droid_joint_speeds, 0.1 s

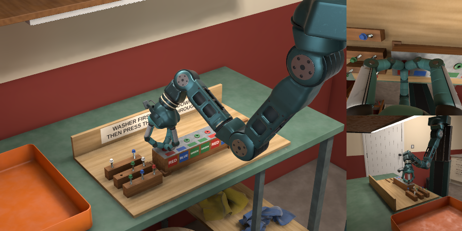R joints 16 24 100 31 -96 137, 528 -68 83, 1 0 -100, -79 -61 -1, 4, tips 0 -10 136, 9 5 137, -9 5 136. Torso joints 712. Base. Camera -156 1149 987, 41 -77 -49, -88 -47 -1

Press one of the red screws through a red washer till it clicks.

[0.00, -0.02, -0.14, -0.01, 0.13, -0.08, 0.98, 0.000, 0.000, 0.000, 0.000, 0.000, 0.000, 0.000, 0.000, 0.000, -0.001, 0.000, 0.000, 0.00]
